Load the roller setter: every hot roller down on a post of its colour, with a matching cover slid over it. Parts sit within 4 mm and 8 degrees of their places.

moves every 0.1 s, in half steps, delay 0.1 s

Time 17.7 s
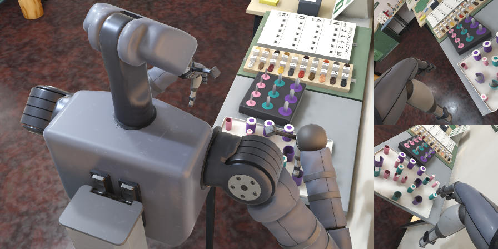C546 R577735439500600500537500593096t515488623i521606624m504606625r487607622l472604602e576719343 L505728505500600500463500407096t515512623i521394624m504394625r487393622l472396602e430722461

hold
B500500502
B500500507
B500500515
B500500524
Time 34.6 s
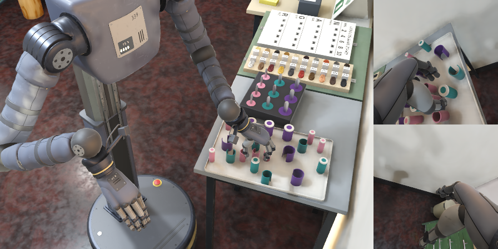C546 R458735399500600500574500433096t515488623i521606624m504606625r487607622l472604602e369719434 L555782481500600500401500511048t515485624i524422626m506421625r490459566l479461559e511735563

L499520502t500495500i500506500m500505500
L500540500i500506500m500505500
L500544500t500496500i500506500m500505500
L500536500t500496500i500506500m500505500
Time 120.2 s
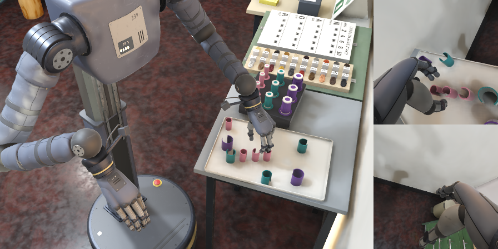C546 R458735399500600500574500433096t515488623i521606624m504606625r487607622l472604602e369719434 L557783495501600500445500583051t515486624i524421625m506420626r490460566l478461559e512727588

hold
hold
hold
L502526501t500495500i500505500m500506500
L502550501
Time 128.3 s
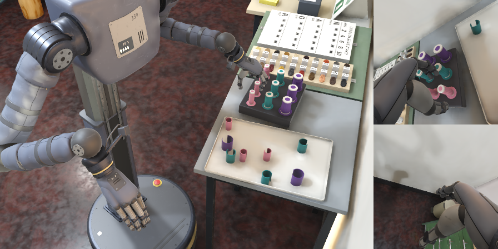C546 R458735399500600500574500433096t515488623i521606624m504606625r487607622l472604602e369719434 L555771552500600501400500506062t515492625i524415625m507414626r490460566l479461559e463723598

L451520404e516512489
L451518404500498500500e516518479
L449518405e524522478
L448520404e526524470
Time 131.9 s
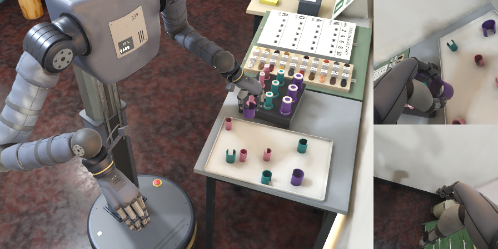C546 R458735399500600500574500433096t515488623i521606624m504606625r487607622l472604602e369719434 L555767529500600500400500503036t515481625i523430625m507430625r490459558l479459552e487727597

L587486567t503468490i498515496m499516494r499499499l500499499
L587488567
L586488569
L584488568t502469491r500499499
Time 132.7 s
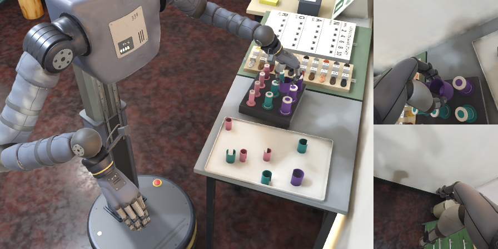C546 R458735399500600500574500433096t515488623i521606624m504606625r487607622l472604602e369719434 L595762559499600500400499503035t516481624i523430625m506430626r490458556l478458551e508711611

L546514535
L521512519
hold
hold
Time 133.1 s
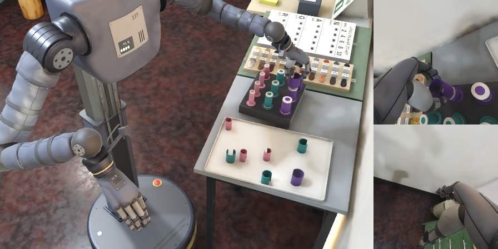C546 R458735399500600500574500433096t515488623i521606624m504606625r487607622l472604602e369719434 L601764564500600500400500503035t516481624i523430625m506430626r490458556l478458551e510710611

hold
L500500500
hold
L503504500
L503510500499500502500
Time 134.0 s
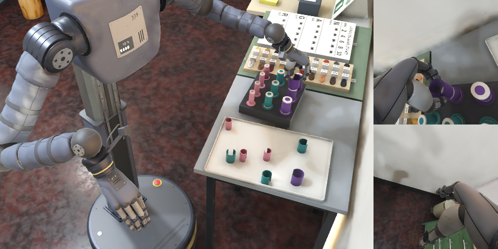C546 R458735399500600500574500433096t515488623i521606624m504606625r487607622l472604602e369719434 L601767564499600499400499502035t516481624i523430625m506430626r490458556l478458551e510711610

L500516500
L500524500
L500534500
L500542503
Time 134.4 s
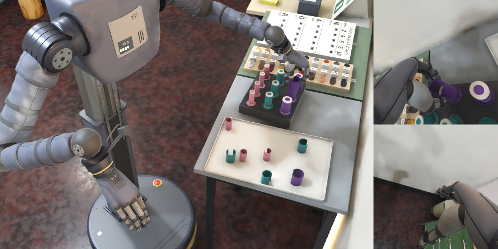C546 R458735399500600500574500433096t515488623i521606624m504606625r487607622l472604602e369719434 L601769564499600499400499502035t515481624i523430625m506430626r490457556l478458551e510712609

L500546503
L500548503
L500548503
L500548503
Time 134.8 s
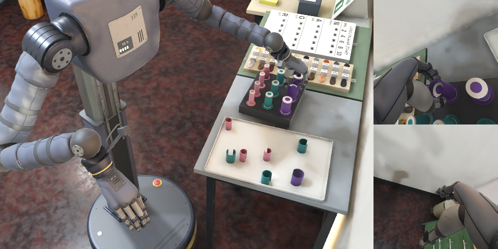C546 R458735399500600500574500433096t515488623i521606624m504606625r487607622l472604602e369719434 L601776564499600499400499502035t515481624i523431625m506430625r490457556l478458551e510715607

L499546502
L499540502499500502500
L499530502
L498522503
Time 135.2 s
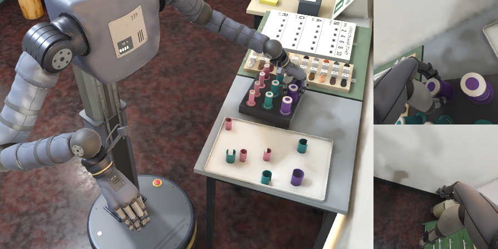C546 R458735399500600500574500433096t515488623i521606624m504606625r487607622l472604602e369719434 L602784564500600498400500503035t514482624i523431625m506431625r490457556l478458551e509717604

hold
hold
L498526503t503468490i499513496
L499530504
hold
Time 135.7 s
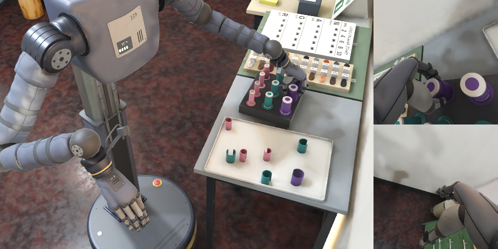C546 R458735399500600500574500433096t515488623i521606624m504606625r487607622l472604602e369719434 L602784564500600498400500503035t514482624i523432625m506431625r490457556l478458551e509717604

hold
hold
L498516503500498503500t502475495i499509498m500511497
L496504505500496503500t501491499i500503499m500504499
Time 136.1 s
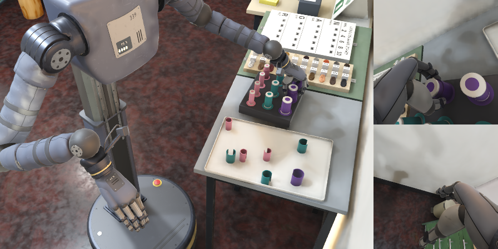C546 R457735399500600500574500433096t515488623i521606624m504606625r487607622l472604602e369719434 L602784564500600498400500503035t514482624i523432624m506432624r490457556l478458551e510717604

L498500503t500501500i500499500m500499500
L498498503t500502500i500498500m500498500
L496494502t500503500i500497500m500497500
L497488500t500503500i500496500m500496500
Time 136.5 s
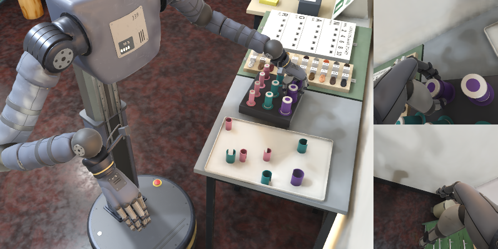C546 R458735399500600500574500433096t515488623i521606624m504606625r487607622l472604602e369719434 L602783564499600498400499501040t514485624i524429624m506429625r490457556l478458551e509717604

L500472500t500503500i500493501m500493500r500502504l500501504
L501456498t500501500i500494501m500494500l500501503
L497436490500498500500t501499500m500495500r500502507l501502506
L488426476500496500500i500498500l500501503e506484515
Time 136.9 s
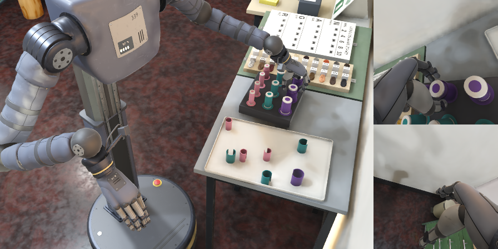C546 R458735399500600500574500433096t515488623i521606624m504606625r487607622l472604602e369719434 L601778564499600499400499501050t514487624i524423625m506423625r490459559l478459554e509716606

L473450446501496498500r500500504l500500503
L461488419503496500500r500500502l500500502
L455514405502494501500r500500502
L456522403500494500500r500500502
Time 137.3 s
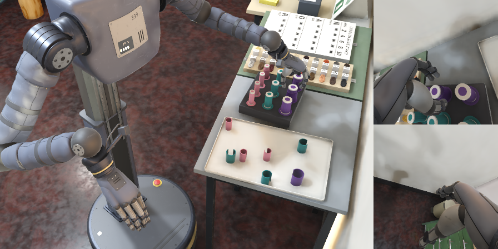C546 R458735399500600500574500433096t515488623i521606624m504606625r487607622l472604602e369719434 L596768554500600499400500498050t515486624i524421625m506420625r490459564l478460558e509717605

L455526405500494500500l501500501
L454526406500494500500
L452524405500496500500e492538435
L452524405500496500500e490534434
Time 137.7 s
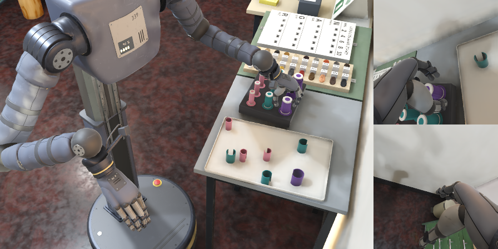C546 R458735399500600500574500433096t515488623i521606624m504606625r487607622l472604602e369719434 L585774531500600500400500492050t515486624i524421625m506420625r490459566l479460559e506729588

L454526406500494500500e487532429
L455526405500494500500
L455526405500496500500
L456524410500496500500
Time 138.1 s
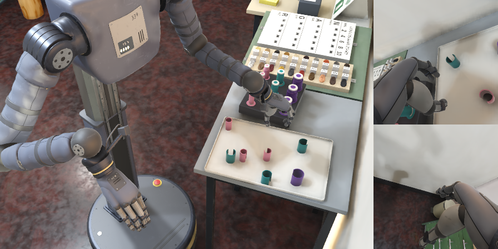C546 R458735399500600500574500433096t515488623i521606624m504606625r487607622l472604602e369719434 L576778513500600500401500489050t515486624i524421625m506420625r490459566l479460559e504734576

L463520426500496500500
L474514445500496500500
L485508471
hold
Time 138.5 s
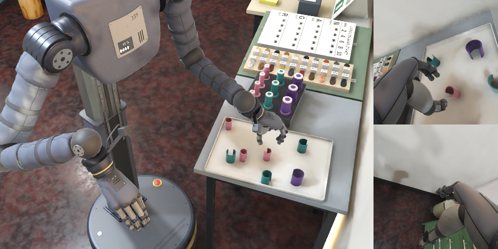C546 R458735399500600500574500433096t515488623i521606624m504606625r487607622l472604602e369719434 L568783496500600500401500486050t515486624i524421625m506420625r490459566l479460559e500738562

hold
L502500501
L502504501t500496500i500504500m500504500
L502526501t500495500i500505500
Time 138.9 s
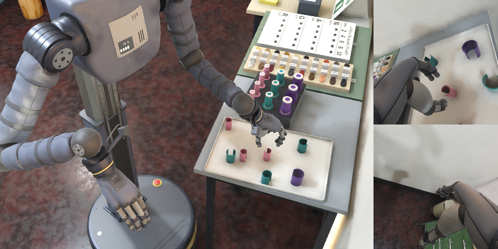C546 R458735399500600500574500433096t515488623i521606624m504606625r487607622l472604602e369719434 L568783495500600500401500486050t515486624i524421625m506420625r490459566l479460559e500738561

L502548501t500495500i500505500m500504500
L502552501t500496500i500505500m500504500e501500498
L500544500t500497500i500505500m500504500e504500498
L500524500t500497500i500505500m500504500
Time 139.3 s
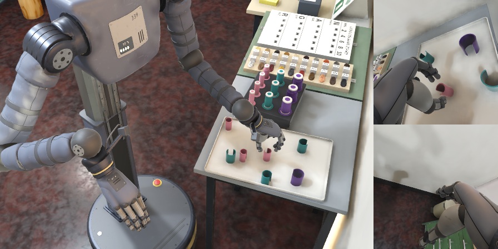C546 R458735399500600500574500433096t515488623i521606624m504606625r487607622l472604602e369719434 L568792495500600500401500486038t515480624i524428625m506426625r490459566l479460559e500738560

L500508500t500497500i500505500m501504500
Lt500497500i500505500m501504500
Lt500497500i500505500m500504500
Lt500496500i500505500m500504500
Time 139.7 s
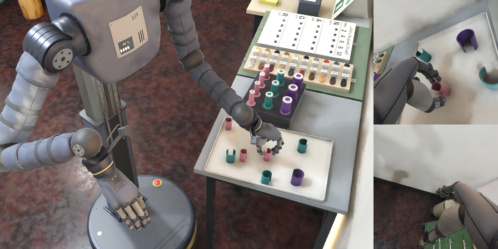C546 R458735399500600500574500433096t515488623i521606624m504606625r487607622l472604602e369719434 L568794495500600500401500486029t515477624i524434625m507431625r490459566l479460559e500738560

Li500505500m500504500
Lt499496500i500505500m500504500
L500496500t500501500i500500499m500504500
L500482500i499499499m500504500
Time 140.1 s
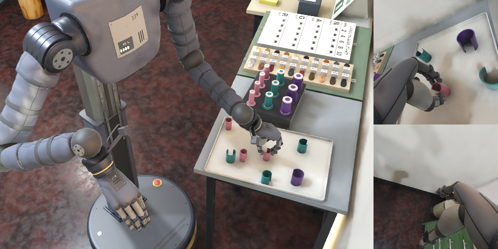C546 R458735399500600500574500433096t515488623i521606624m504606625r487607622l472604602e369719434 L568794495500600500401500486023t515475624i524438626m506436625r490459566l479460559e500738560

L500462500m500504500
L501438506t500492499i499504500m500501500
L502418514t501480495i499509498m499505497r500500497l500500498
L502414534t502474492i499512496m499509495
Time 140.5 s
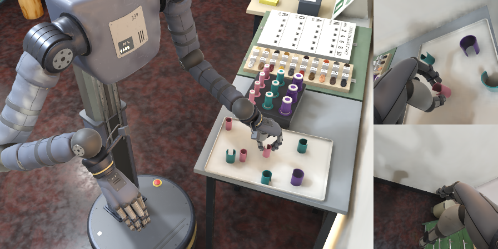C546 R458735399500600500574500433096t515488623i521606624m504606625r487607622l472604602e369719434 L568786496500600500401500486023t515476624i523438625m507438626r490459566l479460559e500738561

L502422557t502474491i498514495m499512494r500500497l500500497e507492546
L503438578t503472490i497515494m500513494r500500497e504488566
L506454590t503471489i497516494r500500497l501499498e497482576
L505468598r500500497l501499498e488478581
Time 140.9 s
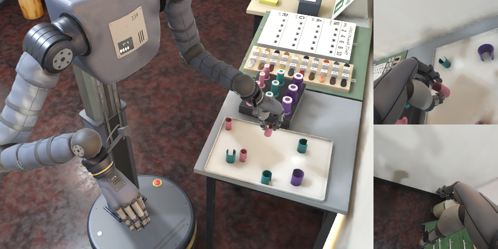C546 R458735399500600500574500433096t515488623i521606624m504606625r487607622l472604602e369719434 L569769509500600500401500486019t515473624i523439625m506438625r490460562l479460556e500735575

L505480602t502478493i498512496m499510496r500500497l500499498e482472585
L506488603t502480494i498511496m499509496l500500498
L506490603t502478493i498512496m499510496r500499497l500500498
L505492605l500499498
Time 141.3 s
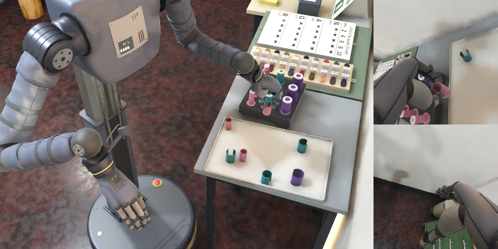C546 R458735399500600500574500433096t515488623i521606624m504606625r487607622l472604602e369719434 L570764531500600500401500486019t515473624i524439625m506438625r490460559l479459553e496728594

L505494605t503475492i498514495m500511495
L505494605t502478493i498512495m500510495r499499499l500499499
L506492603t503475492i497514495m499512495e467448566
L506492603t503472490i497515494m499513494r499499499e466446560
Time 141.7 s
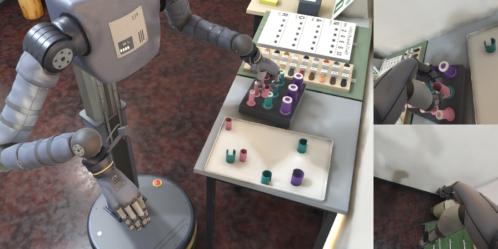C546 R458735399500600500574500433096t515488623i521606624m504606625r487607622l472604602e369719434 L571763551500600500401500486019t515473624i524439625m507438625r490458557l478458551e490721605

L505494605t504471489r500499499e462446552
L505498605e463448545
L506502600e466452537
L505510579501498498500t503471489i497516494e476466524
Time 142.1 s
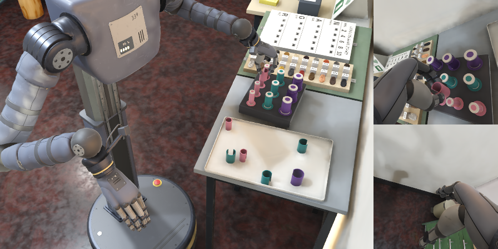C546 R458735399500600500574500433096t515488623i521606624m504606625r487607622l472604602e369719434 L572762574500600500401500486019t515473624i524439625m506438625r490457556l478458551e482709617

L503516555e483482512
L501512528e492494504
Lt502478493i498512496m500509496e497498500
Lt502480494
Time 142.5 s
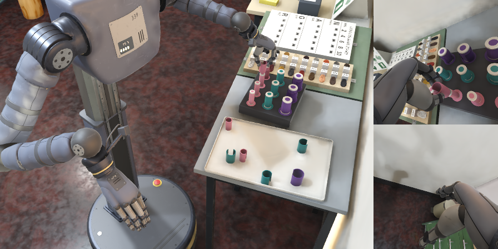C546 R458735399500600500574500433096t515488623i521606624m504606625r487607622l472604602e369719434 L573764587500600500401500485019t515473624i524439625m506438625r490457556l478458551e478704621

hold
hold
hold
L502508501491500498500
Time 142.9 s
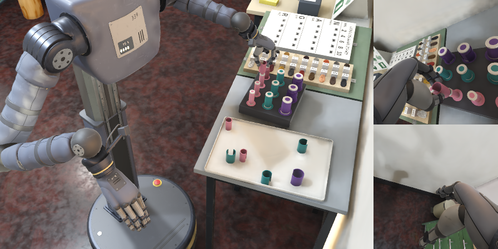C546 R458735399500600500574500433096t515488623i521606624m504606625r487607622l472604602e369719434 L573764587501600500401501485020t515473624i524439625m507438625r490457556l478458551e478704621

L502514501485500496500
L500518503490500497500
L499518502
L501522498
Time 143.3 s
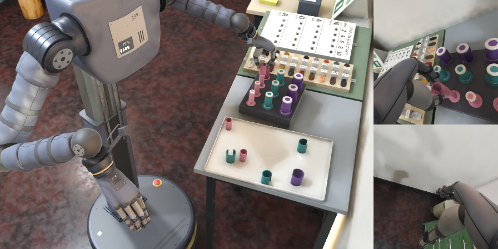C546 R458735399500600500574500433096t515488623i521606624m504606625r487607622l472604602e369719434 L573767587502600493401501485020t515473624i524439625m507438625r490457556l478458551e476704621

L501528498
L500536500t503476492i498513495m499510496
L499542502t503473491i498515495m499511496
L499544502t504471489i497516494m499512495
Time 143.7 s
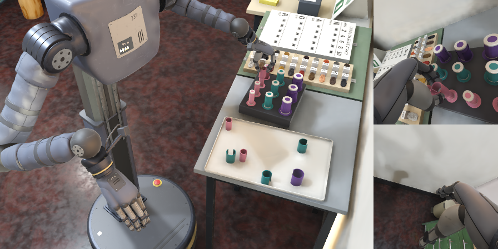C546 R458735399500600500574500433096t515488623i521606624m504606625r487607622l472604602e369719434 L574772586503600493401502485019t515473624i524439625m506438624r490457556l478458551e476707619

L499544502
L500544500
L499544502
L499540502
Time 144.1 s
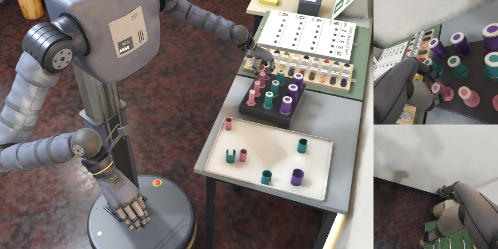C546 R458735399500600500574500433096t515488623i521606624m504606625r487607622l472604602e369719434 L573781586503600493401502485019t515473624i523439625m506438624r490457556l478458551e476711615

L500534500
L499522502
Lt503470489i498514495m500512495
hold
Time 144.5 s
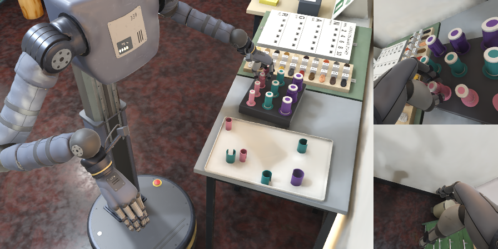C546 R458735399500600500574500433096t515488623i521606624m504606625r487607622l472604602e369719434 L574783586503600493401502485019t515473624i523439625m506439624r490457556l478458551e477712614

hold
L497510500500502503500t501484496i499507498m500506498
L497502500500504503500t500499500i499500500m499500500
L499500502t500502500i500499500m500499500
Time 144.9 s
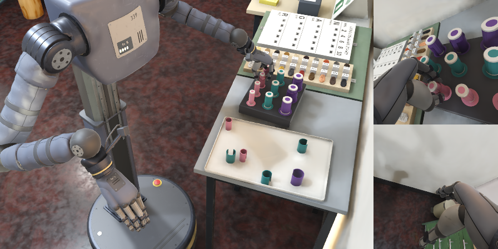C546 R458735399500600500574500433096t515488623i521606624m504606625r487607622l472604602e369719434 L574783586503600493401502487021t515474624i523438625m506438625r490457556l478458551e477711615

L499500502t500503500i500498500m500498500
L499496502t500503500i500497500m500497500
L499490502t500506500i500490500m500491500r500501502l500501501
L500476500t500509500i500486500m500487500r500503503l500500503
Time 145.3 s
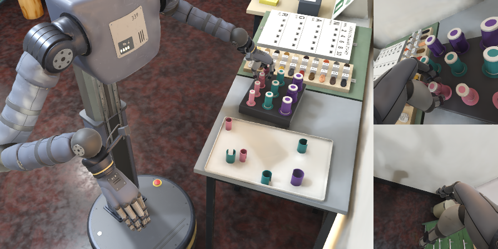C546 R458735399500600500574500433096t515488623i521606624m504606625r487607622l472604602e369719434 L573783586502600493401501487027t515477624i523435625m506435625r490457556l478458551e477711615

L500464500500502500500t500507500m500489501r500502506l500501504
L500444497500512500500r500501504
L493430492501522498500t500501500l501503504
L480432474501530498500r500500502l501502503e498446536
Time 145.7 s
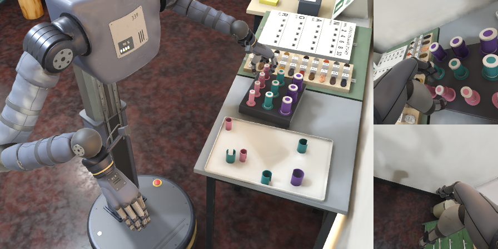C546 R458735399500600500574500433096t515488623i521606624m504606625r487607622l472604602e369719434 L573771586502600494400502495047t515485624i523422625m506423625r490460561l478460556e477703622

L466444456502536501500r500500502l501501503e485470516
L458466443503538500500r500500502e474496498
L452490435503538500500r500500502l500500502e470514487
L450508431500538500500r500500502l500500501e472524481
